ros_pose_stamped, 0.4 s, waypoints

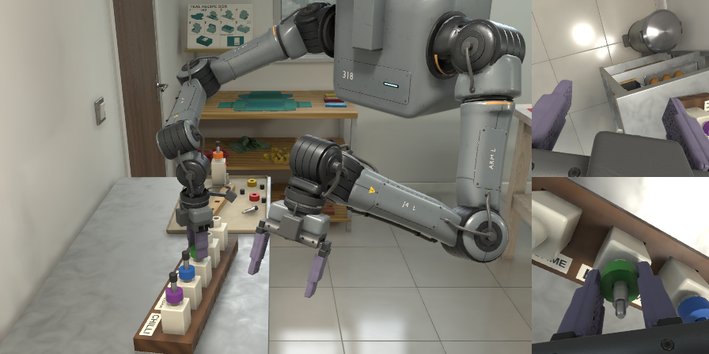R 431 -210 985, 0 0 -100, 8 100 0, 35. L 490 220 1142, 33 1 -94, 50 -85 17, 94. Camera 967 874 1640, -52 -77 -36, -82 57 -1
right_pose: {position: {x: 0.4314, y: -0.2100, z: 0.9847}, orientation: {x: 0.042, y: 0.999, z: 0.001, w: 0.002}}
right_gripper: {position: 0.0353}
left_pose: {position: {x: 0.4896, y: 0.2199, z: 1.1423}, orientation: {x: 0.948, y: 0.271, z: 0.163, w: 0.041}}
left_gripper: {position: 0.0940}

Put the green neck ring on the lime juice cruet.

right_pose: {position: {x: 0.4314, y: -0.2099, z: 0.9858}, orientation: {x: 0.045, y: 0.999, z: 0.000, w: 0.002}}
right_gripper: {position: 0.0483}
left_pose: {position: {x: 0.4897, y: 0.2198, z: 1.1423}, orientation: {x: 0.948, y: 0.270, z: 0.163, w: 0.041}}
